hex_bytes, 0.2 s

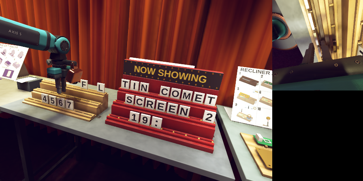R -356 285 743, 1 100 0, 33 0 94, 20. Camera 400, 3 32 95, 100 -9 0

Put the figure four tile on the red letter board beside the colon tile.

A497EC824800800800D18
